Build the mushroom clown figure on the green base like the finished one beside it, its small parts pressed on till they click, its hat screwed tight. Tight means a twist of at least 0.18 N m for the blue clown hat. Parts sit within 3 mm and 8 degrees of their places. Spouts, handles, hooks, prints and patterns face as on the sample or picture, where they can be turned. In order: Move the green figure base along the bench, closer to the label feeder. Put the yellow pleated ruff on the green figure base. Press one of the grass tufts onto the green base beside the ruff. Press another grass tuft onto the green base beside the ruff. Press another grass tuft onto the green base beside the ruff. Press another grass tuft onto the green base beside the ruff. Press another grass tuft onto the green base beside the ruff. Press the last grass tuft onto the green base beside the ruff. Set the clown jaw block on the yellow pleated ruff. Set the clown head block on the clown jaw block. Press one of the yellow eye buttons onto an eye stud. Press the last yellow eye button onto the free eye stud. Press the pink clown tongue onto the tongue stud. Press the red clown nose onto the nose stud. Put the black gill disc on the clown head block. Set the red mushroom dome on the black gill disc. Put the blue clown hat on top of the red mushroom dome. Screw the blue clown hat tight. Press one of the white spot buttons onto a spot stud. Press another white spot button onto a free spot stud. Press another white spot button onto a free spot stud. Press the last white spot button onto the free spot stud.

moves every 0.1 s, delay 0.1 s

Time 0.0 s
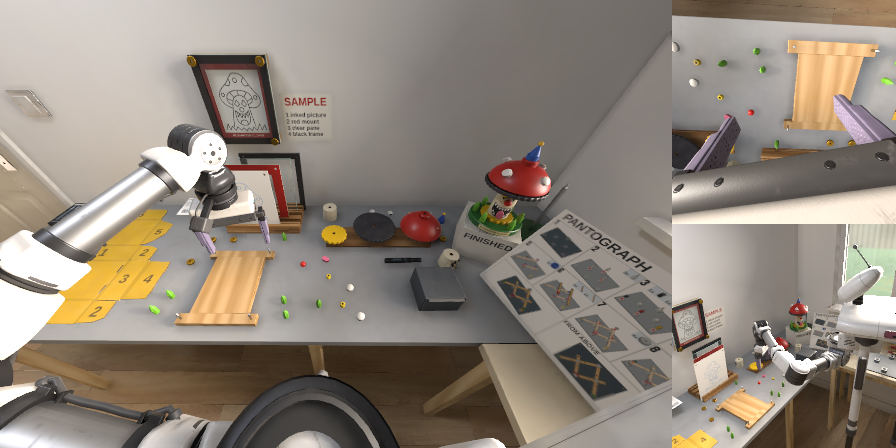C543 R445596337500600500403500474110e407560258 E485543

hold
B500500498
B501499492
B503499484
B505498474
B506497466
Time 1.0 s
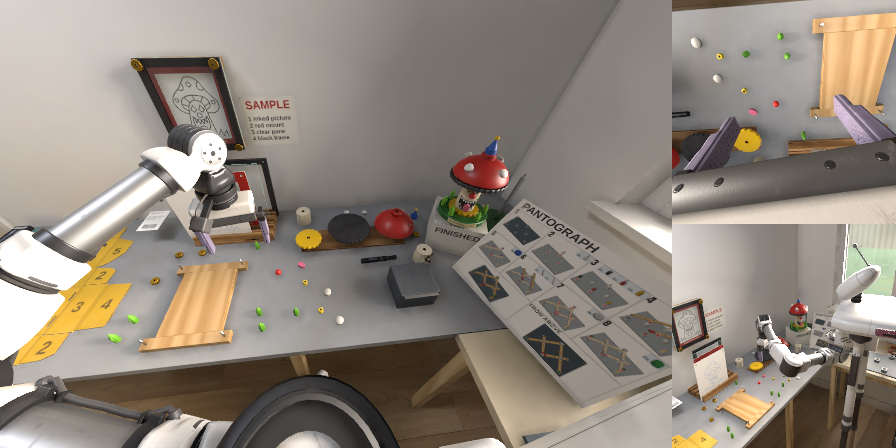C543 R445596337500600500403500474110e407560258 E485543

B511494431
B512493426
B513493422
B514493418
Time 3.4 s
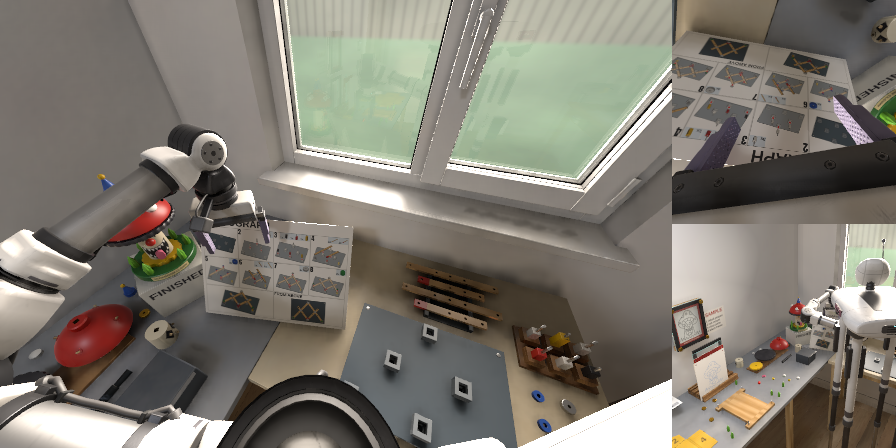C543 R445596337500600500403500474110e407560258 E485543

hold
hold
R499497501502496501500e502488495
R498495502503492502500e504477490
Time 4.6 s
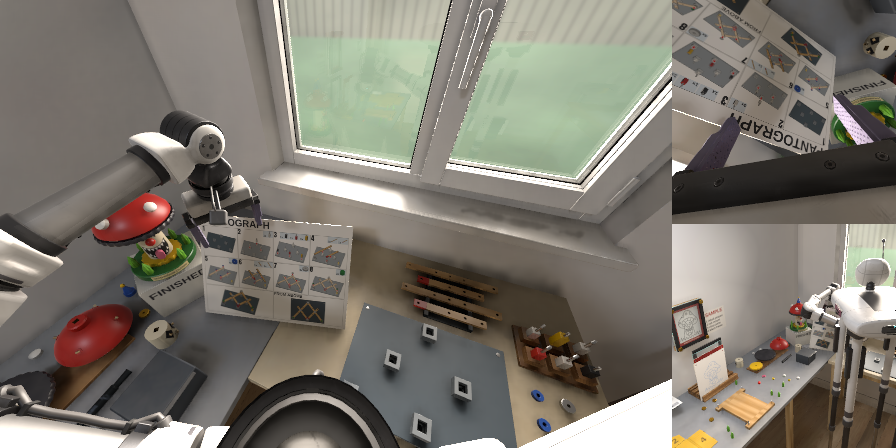C543 R441590342490598515422501438110e409550253 E485543

R489493513507481500500
R489494513507481500500
R489494514508481500500
R489494515508481500500
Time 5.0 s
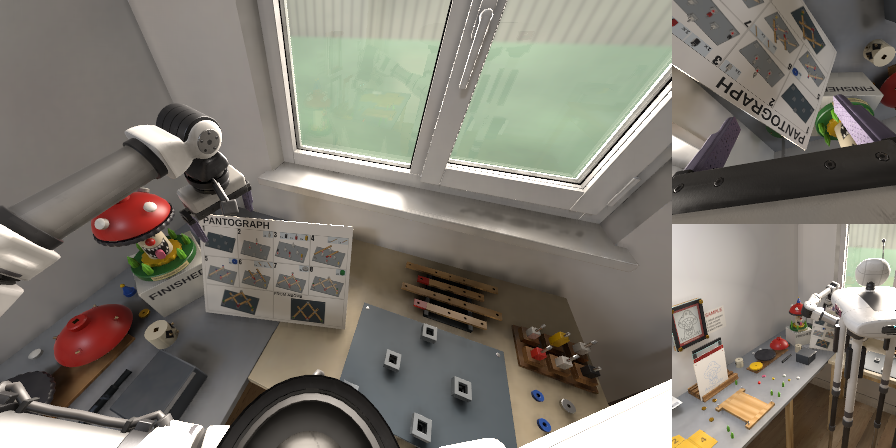C543 R437587347484596521441508420110e410547254 E485543

R488495515508482499500
R488496515508482499500
R487496516508482498500
R488495516508481498500
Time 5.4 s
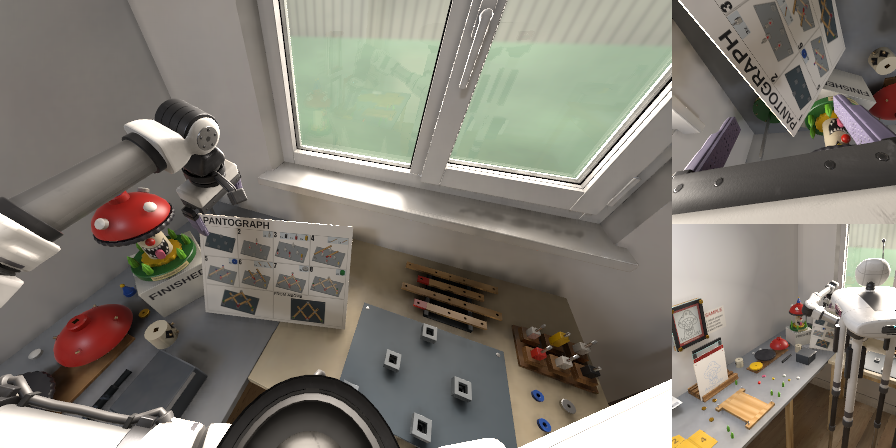C543 R432585353479594527463518409110e410546255 E485543

R487496516509481498500
R487496516509481498500
R486497516508482498500
R487497517508482498500
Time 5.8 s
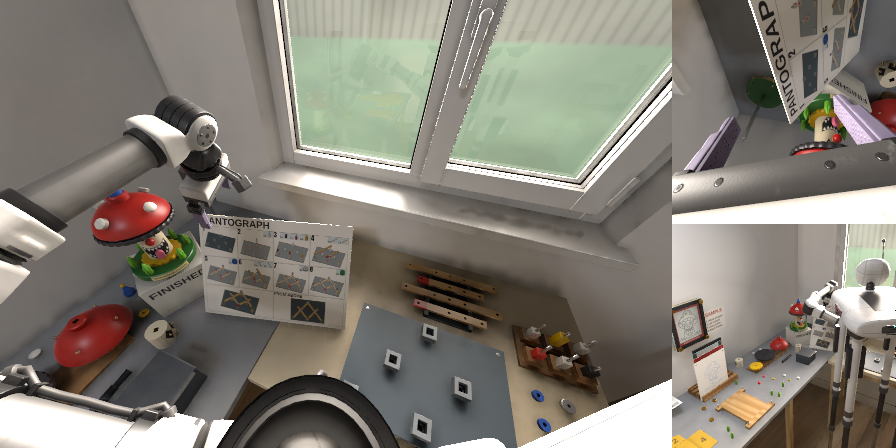C543 R427583360475591532489530405110e411545257 E485543

R487497517509482498500e500504511
R487497517509482497500e498509512
R486497517509482497500e499508512
R486498517509482497500
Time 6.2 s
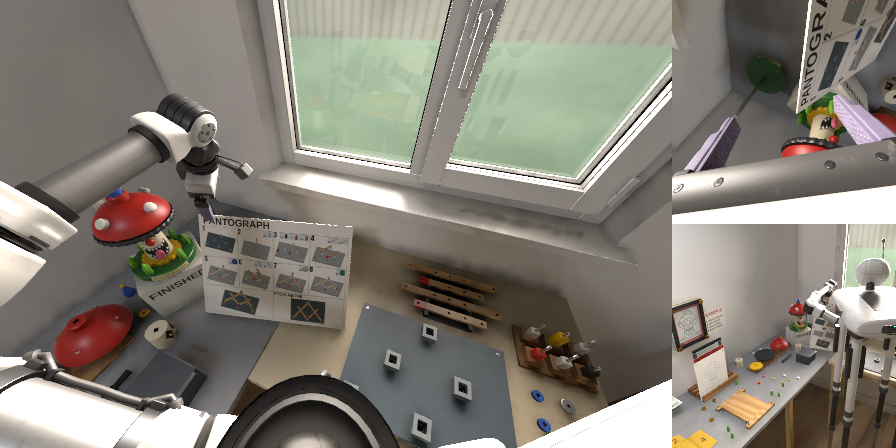C543 R423582366470589535511539409110e411546262 E485543

R486498517509482497500
R486497517509482497500
R486497517510482497500
R487498518510483497500
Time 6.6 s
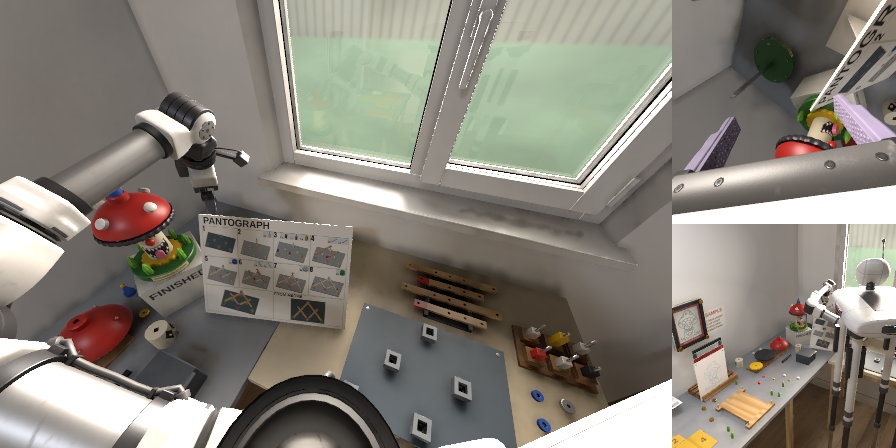C543 R417581373465586537538549421110e412547266 E485543

R486499517510483497500
R486499518510483497500
R486498517510483497500
R486498517510483496500
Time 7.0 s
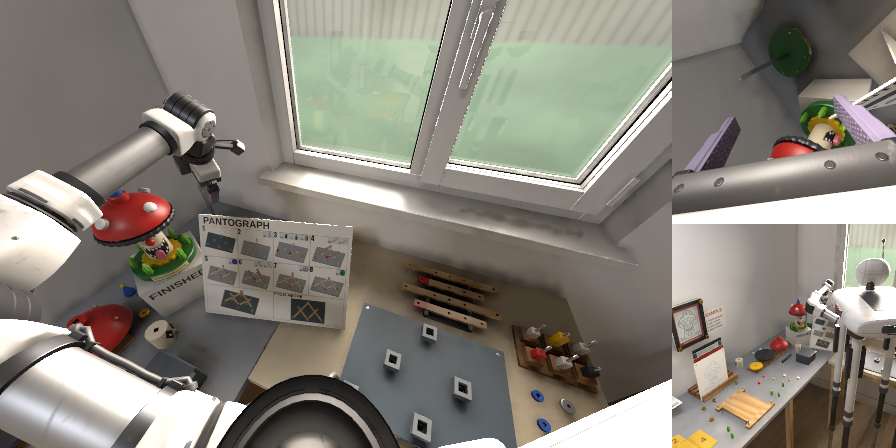C543 R411581380460583539557556440110e413548271 E485543

R486499517511483496500
R486499517511483496500
R486500517511483497500
R486499517511483497500
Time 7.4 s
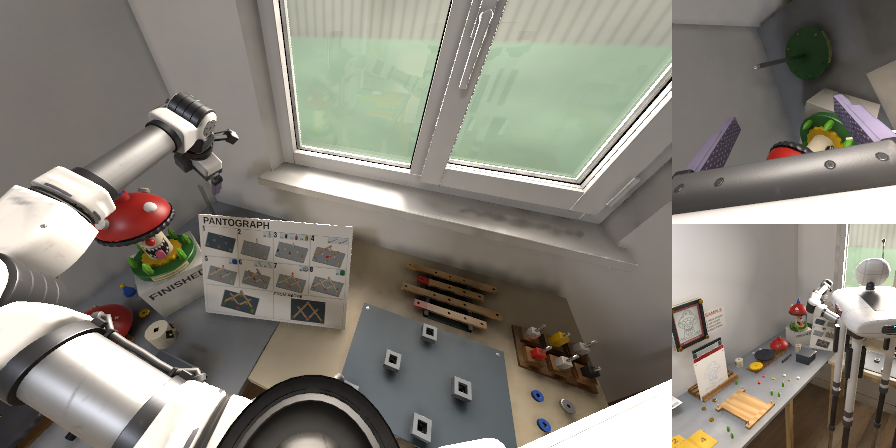C543 R406580387456580541570559461110e414550276 E485543

R486500517511483497500
R486499517511483496500
R486500516511484496500
R487501516511484497500
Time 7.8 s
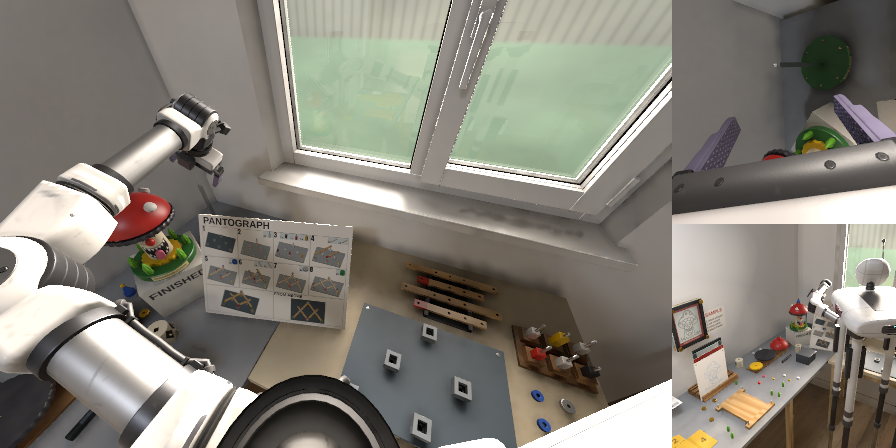C543 R400580394449576541581559491110e416551282 E485543

R487502516512484497500
R487502516512483497500
R487502516512484497500
R487502516512484497500
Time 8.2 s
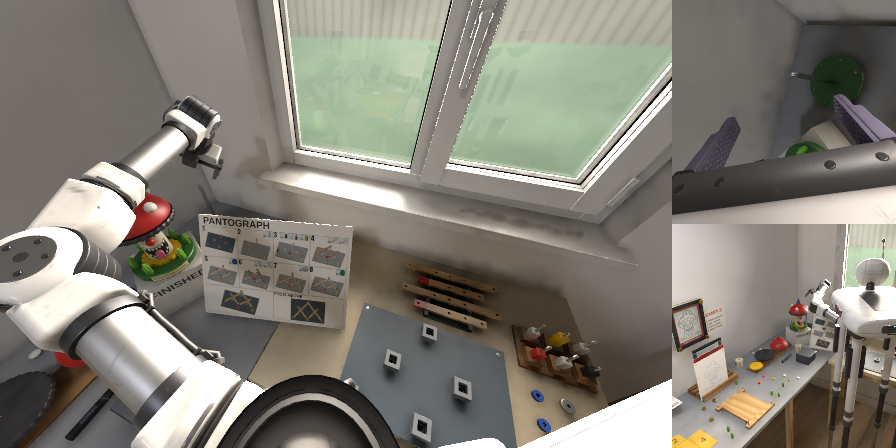C543 R395581401444572540582553519110e419554288 E485543

R487503515512484497500
R487504515512484497500
R488504514512484497500
R488505513513484497500
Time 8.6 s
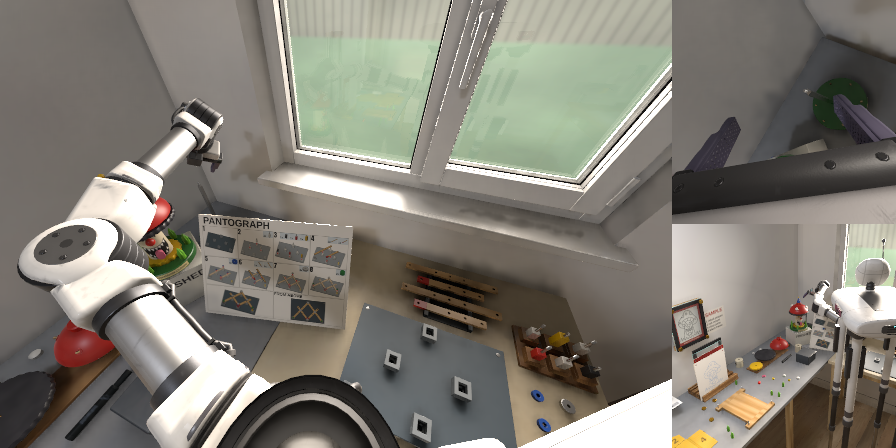C543 R390582407438569539578544545110e422557295 E485543

R489506513513484498500
R488508513513484498500
R489508513513485498500
R489510512513485498500
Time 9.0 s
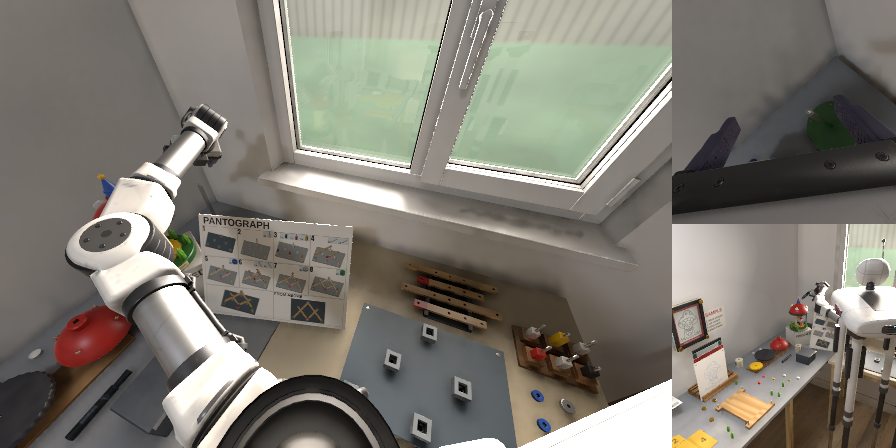C543 R386584412434565536568533565110e426560302 E485543

R490512510513485498500
R491514509513485498500
R492516508513486499500
R494518507512487499500
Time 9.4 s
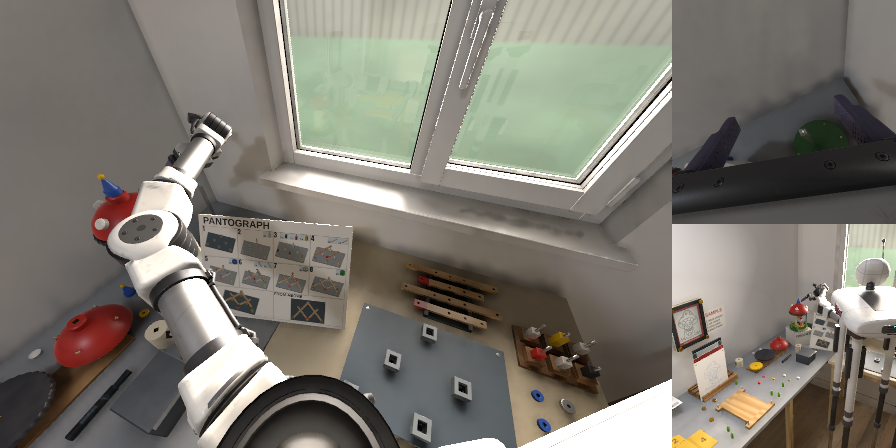C543 R381588416429562533553517583110e431564309 E485543

R496517504510490499500
R498515502508493500500
R499508500
R500503500502499500500
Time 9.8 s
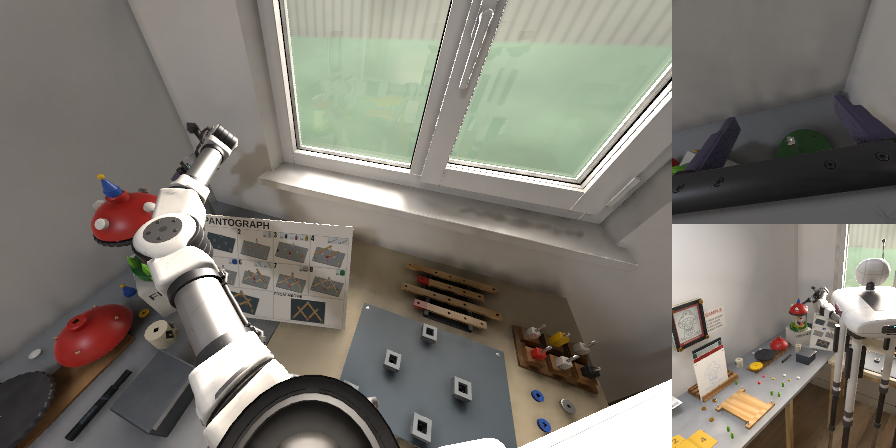C543 R379595419424558530538501592110e434569312 E485543

R500500500
hold
hold
R501511500500500500460
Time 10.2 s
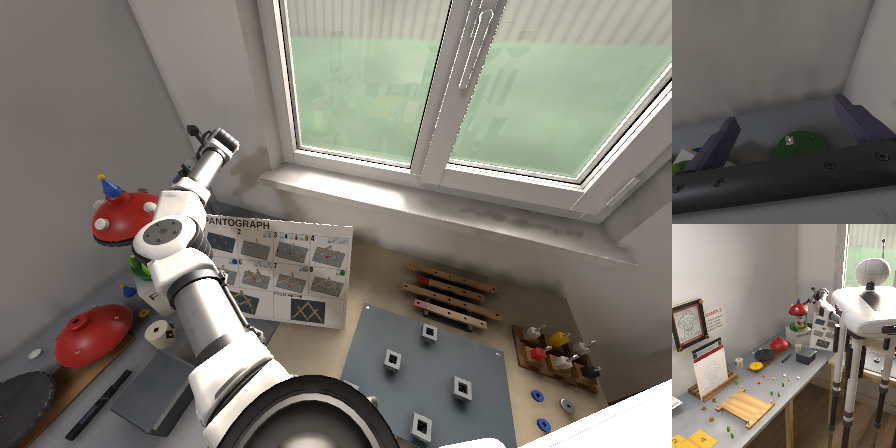C543 R379596419424557531537500593110e433570311 E485543

R503523500500500500460
R504534500500500500460
R505536500
R504532499500500500460
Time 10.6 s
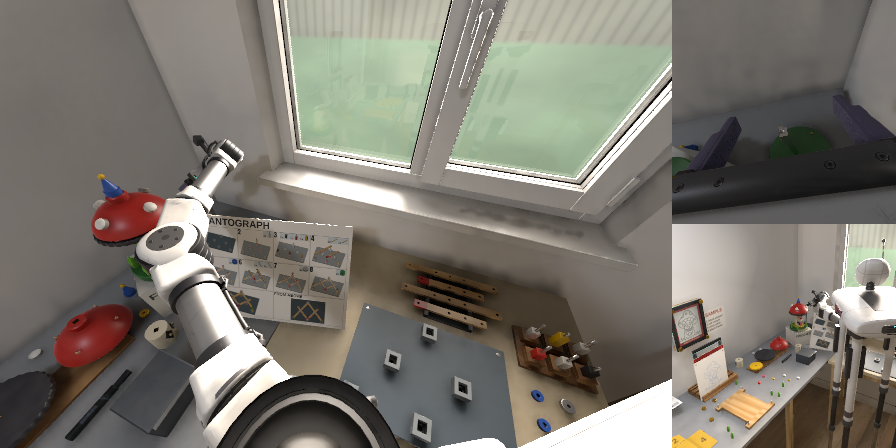C543 R380606419424557531537500593100e432573311 E485543

R502523499500500500460
R500512500500500500466
hold
hold
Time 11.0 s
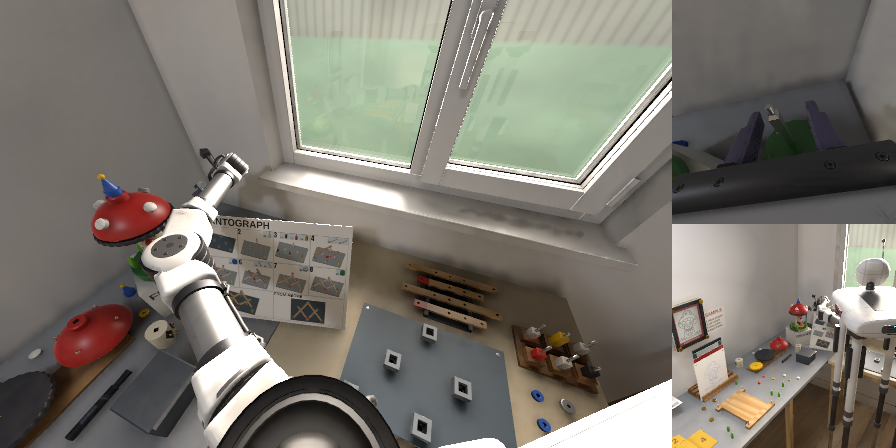C543 R381614419424557531537500593045e432578311 E485543

hold
R500500500500500500460
R500500500500500500460
R500500500500500500469
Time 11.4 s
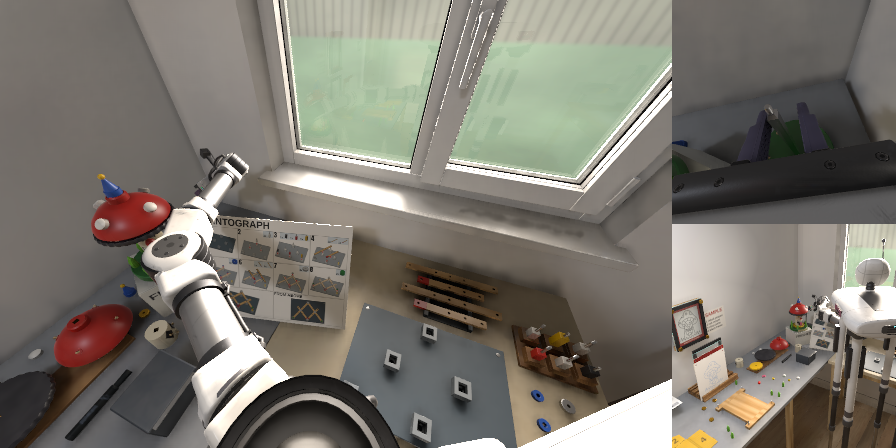C543 R381614419424557531537500593024e432578311 E485543

R501500501
hold
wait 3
R502491503
R502482503
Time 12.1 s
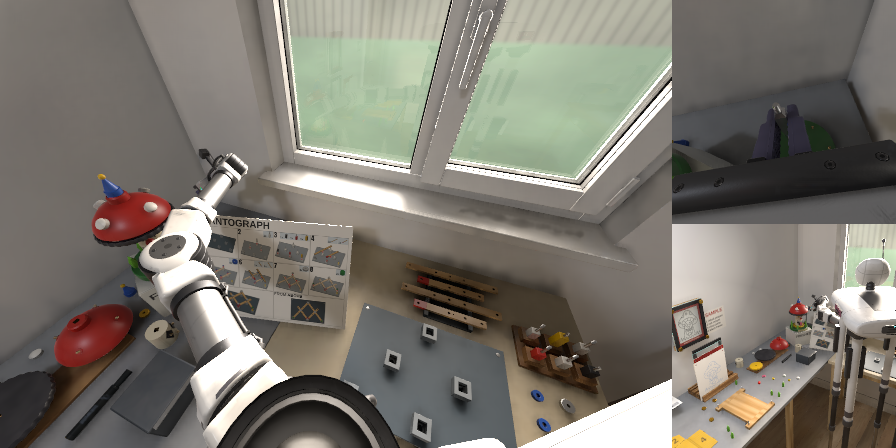C543 R380614418424557530537500593010e431578310 E485543

R502474503
R502468501
R501471499
R502478497
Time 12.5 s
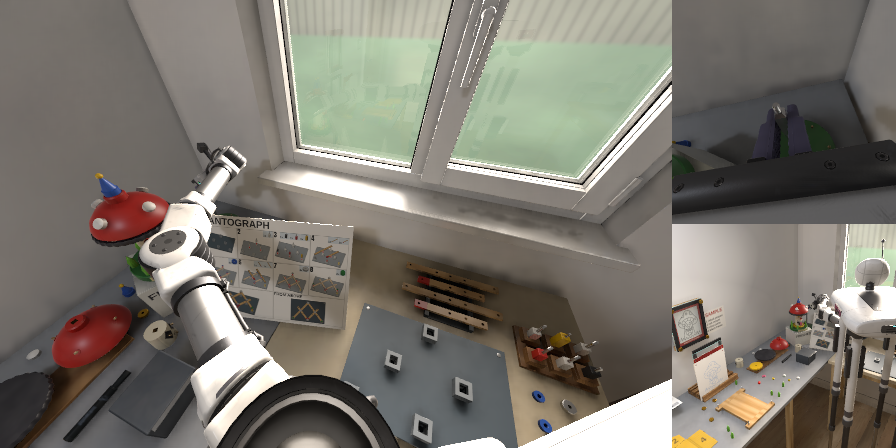C543 R381610418425559530537500593010e433575310 E485543

R502488498
R503489499500500501500
hold
hold
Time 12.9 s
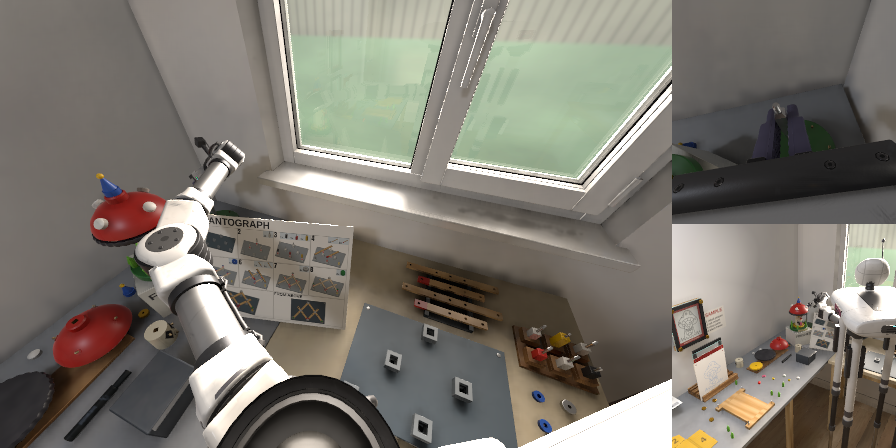C543 R381606418424558530537500593010e433574310 E485543

R505483496
R509471494
R515456493
R519449493
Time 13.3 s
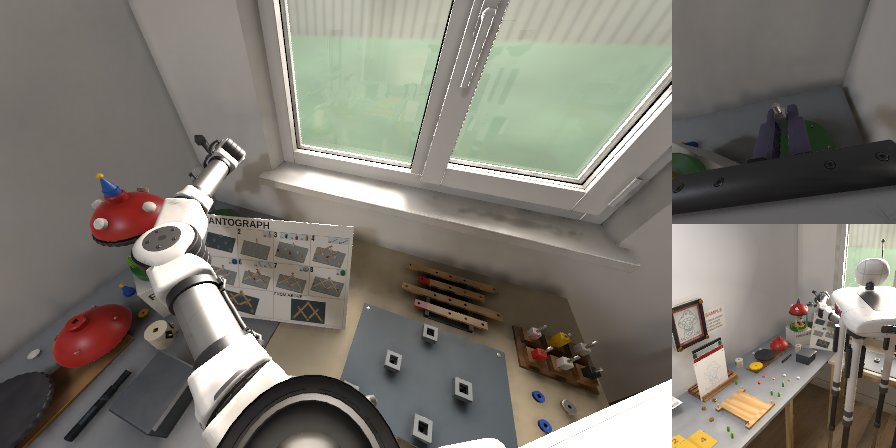C543 R382602418425558530537500593010e432572309 E485543

R521443493
R521441491
R521439490
R521439490
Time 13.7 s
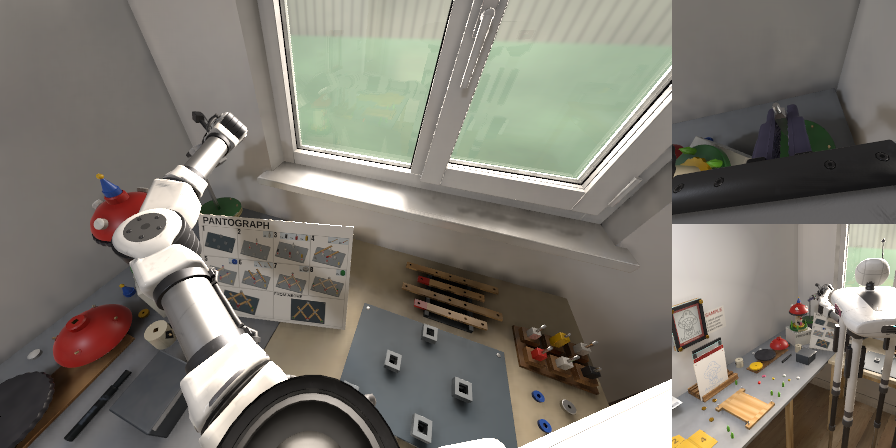C543 R389587416425559530537501593010e432562308 E485543

R522439491
R523440491
R522440491
R522440491
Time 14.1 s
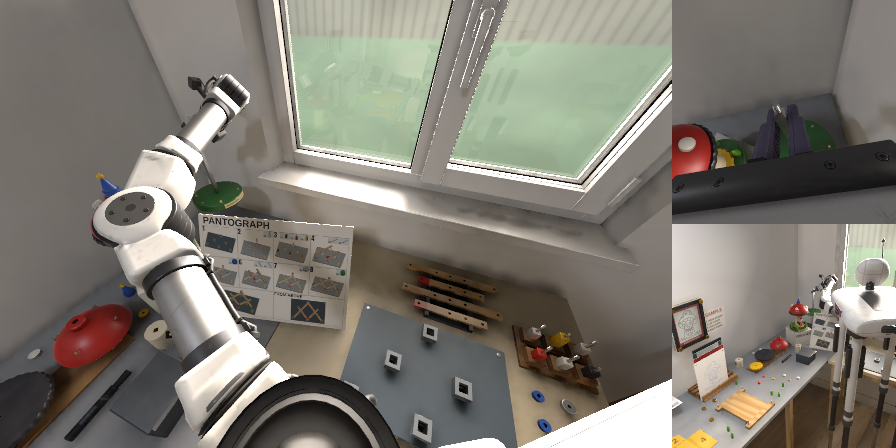C543 R397564412425559529537501593010e434552307 E485543

R522440491
R522440490
R521443490
R519447491
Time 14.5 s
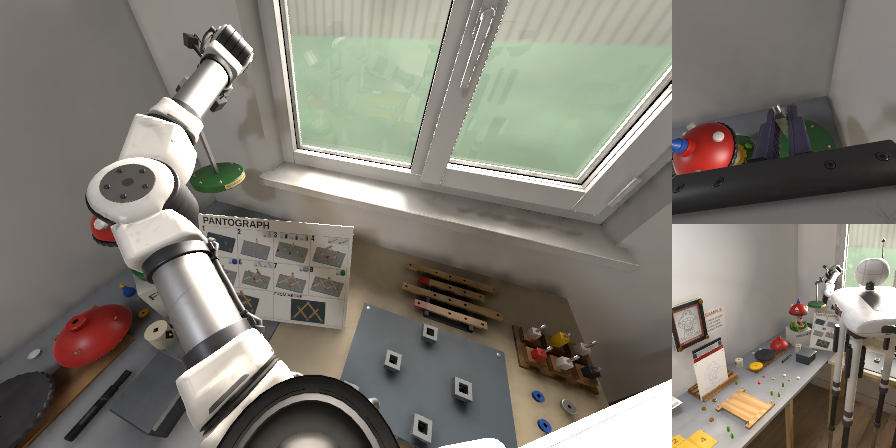C543 R405544409425559529537501593010e441542307 E485543

R516457493
R512467495
R507480496
hold
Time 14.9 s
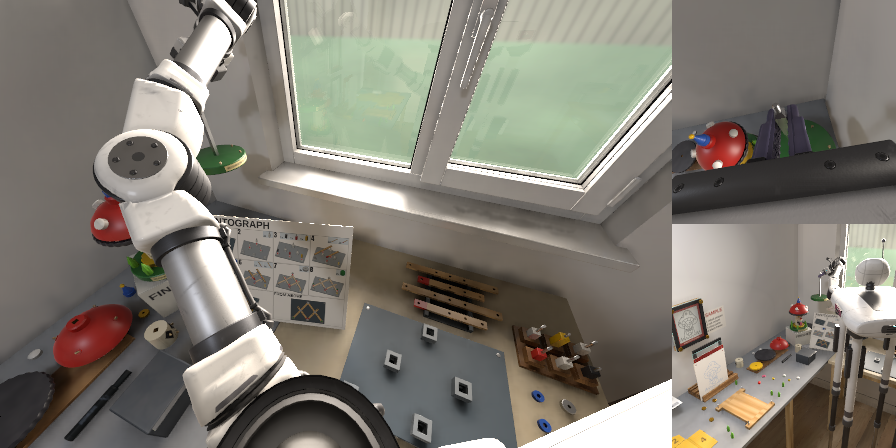C543 R411529407425558530537500593010e447534308 E485543

R501492497
hold
hold
B497500500
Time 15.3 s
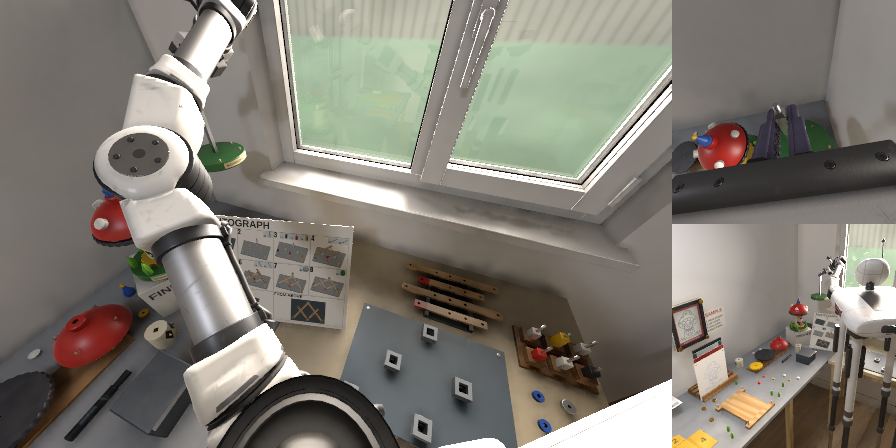C543 R411527407424558530537500593010e448534308 E485543

B490500500
B479501500
B466501500
B455501499
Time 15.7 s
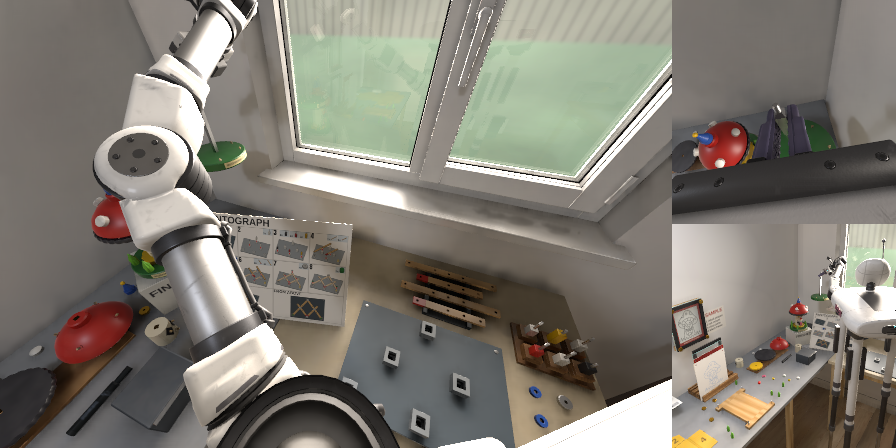C543 R411528407424558530537500593010e448534307 E485543

B445501499
B438502499
B432502500
B429502499
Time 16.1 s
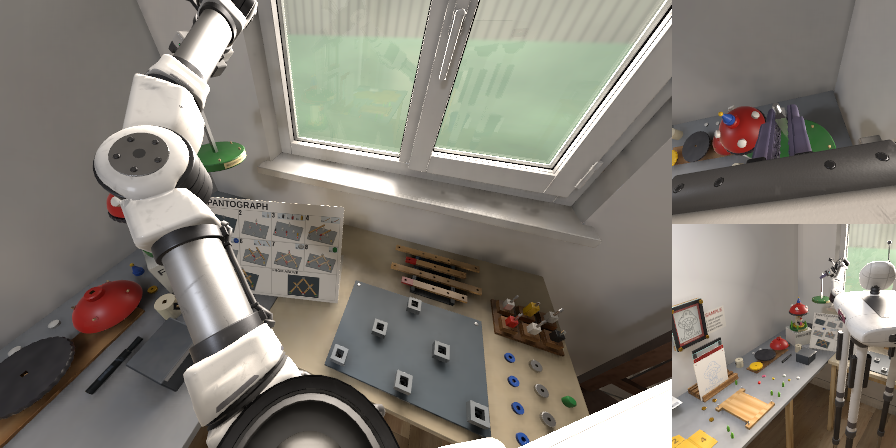C543 R411527407424558530537500593010e448534308 E485543

R502493496 B428502499
B429502499
B431502500
B436502500
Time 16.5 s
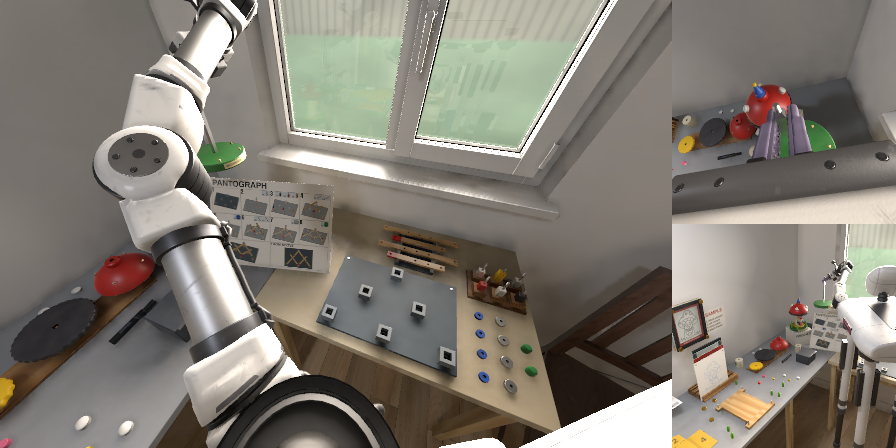C543 R411527407424558530537500593010e448534308 E485543

B442502499
B451501499
B461501499
B472501500
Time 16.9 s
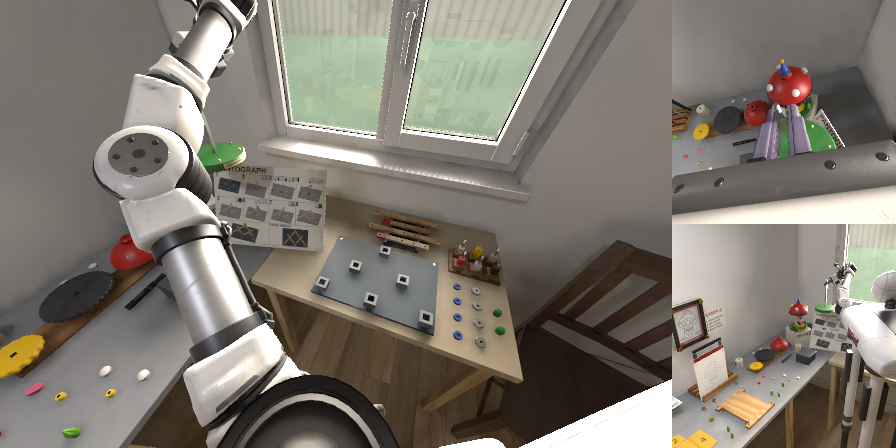C543 R411527407424558530537501593010e448534309 E485543

B484501500
hold
hold
hold
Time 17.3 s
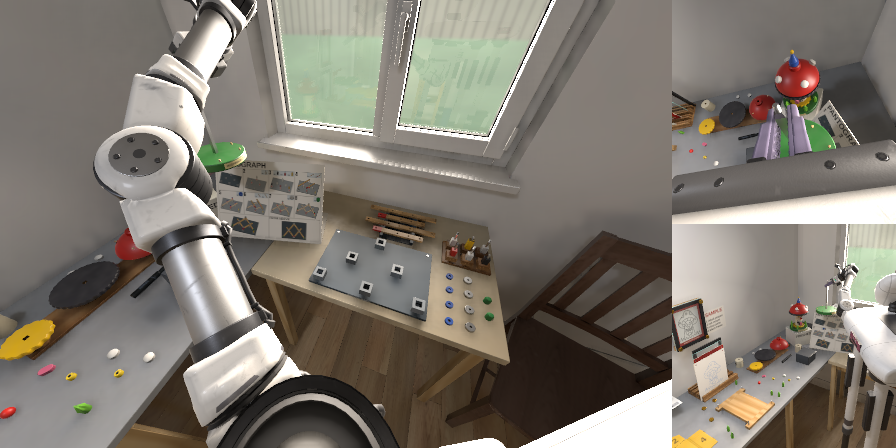C543 R411527407424558530537501593010e448534309 E485543

hold
hold
hold
hold
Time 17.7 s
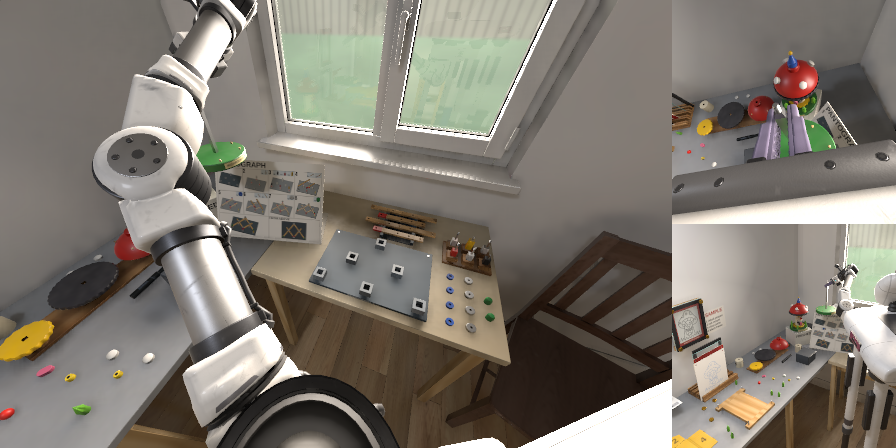C543 R411527407424558530537500593010e448534308 E485543

hold
hold
hold
E506500
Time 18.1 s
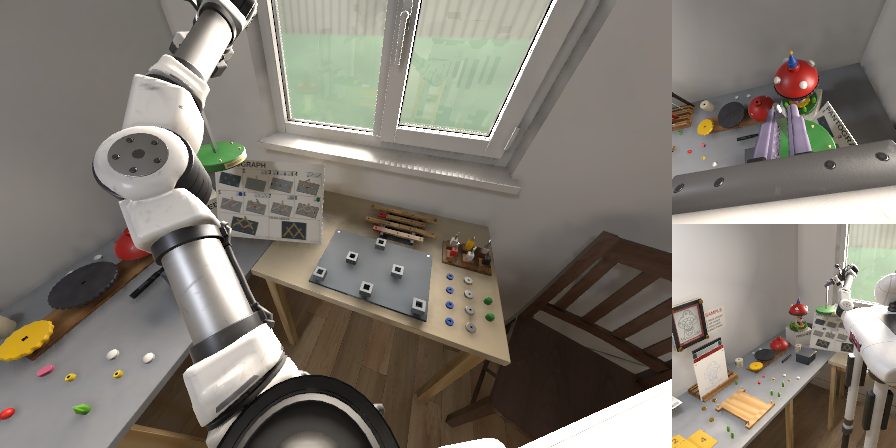C543 R411527407424558530537500593010e448534308 E485543

E528500
E560500
E596500
E622500
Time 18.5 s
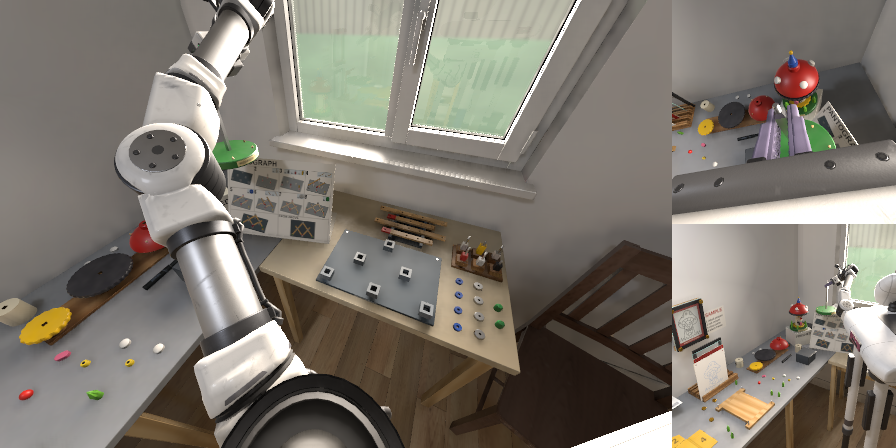C543 R426528413427558536544500590010e454534312 E489543

R502493497 E634500
E627500
E604500
E568500
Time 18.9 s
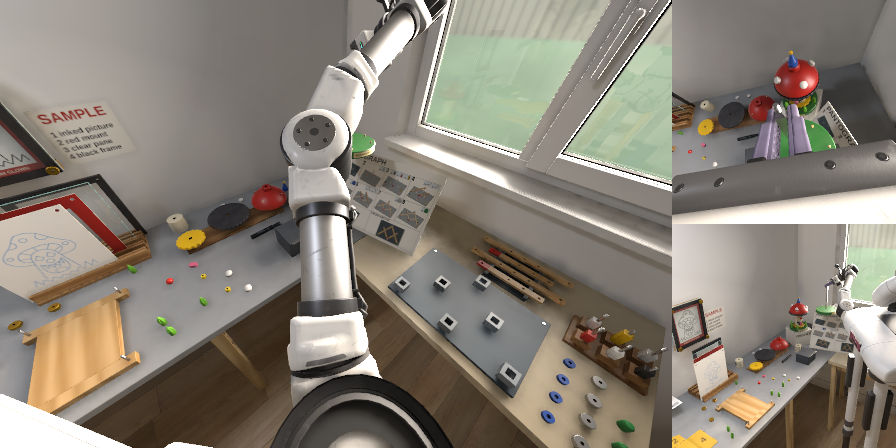C543 R524528426453558567582500557010e500534323 E518543

hold
hold
hold
hold
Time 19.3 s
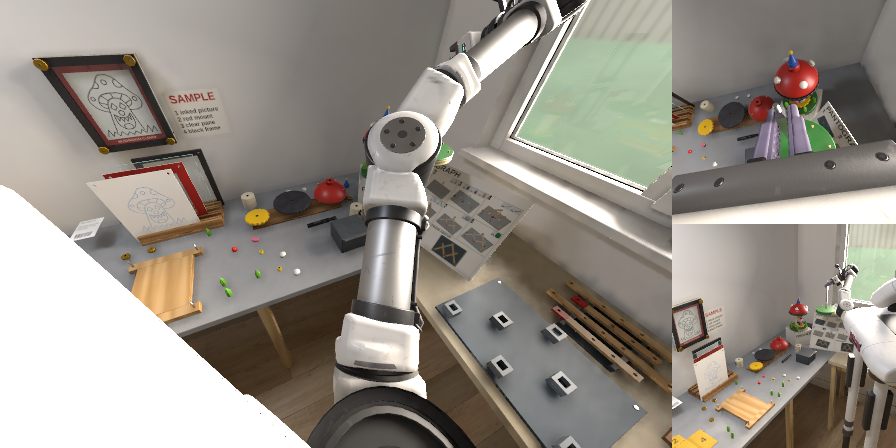C543 R569528414470558576593500537010e522534320 E531543

hold
hold
R490498494
R479505491
R463513488
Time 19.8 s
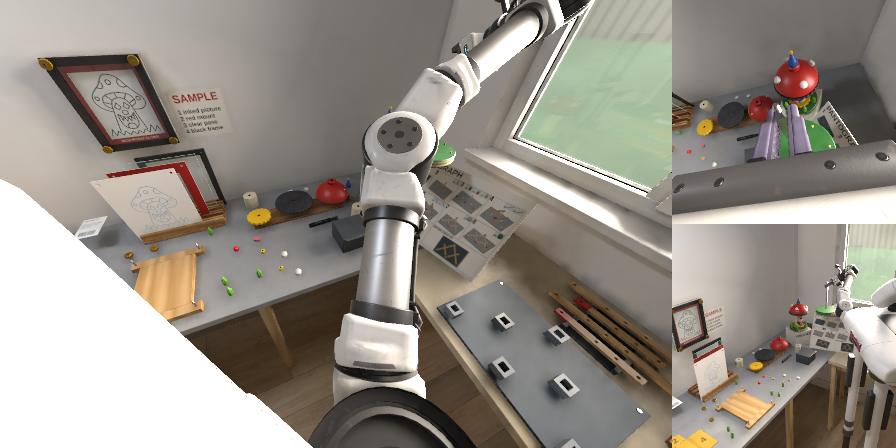C543 R568529413471558576593499536010e520534321 E532543

R455517486
R450521484
R449523483
R448523483
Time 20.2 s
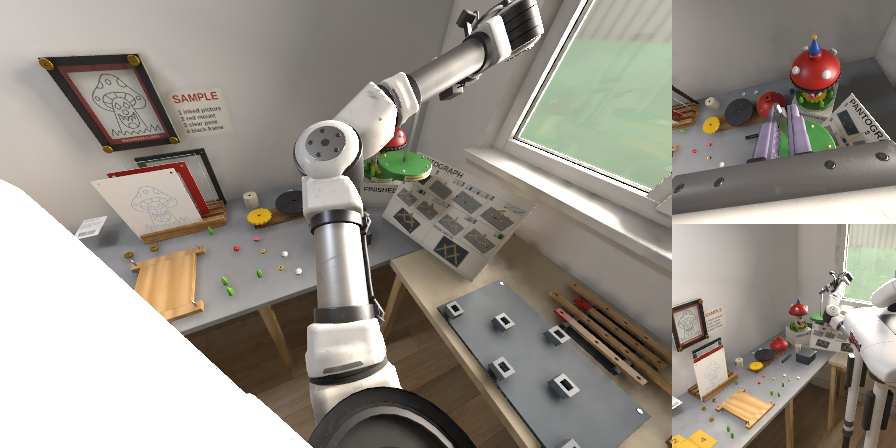C543 R551538409471557577593500536010e498537323 E532543

R448523483
R448522483
R448523483
R449523484
